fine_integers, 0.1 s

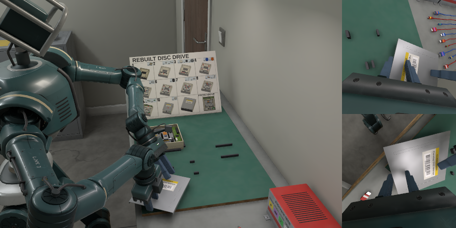R 373 -234 48, 12 22 -97, 47 85 25, 33. L 445 -108 50, 45 -46 -77, -45 -86 24, 33. Base. Camera 341 -1009 762, 11 88 -47, 99 -15 -3
37349,-23363,4778,7726,29597,3717,3301,44472,-10849,5024,25866,-5267,7995,3302,0,0,0

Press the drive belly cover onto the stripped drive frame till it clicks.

36724,-22667,3779,7711,29459,4165,3004,42797,-11964,3954,25427,-5430,7738,3000,-1,26,3
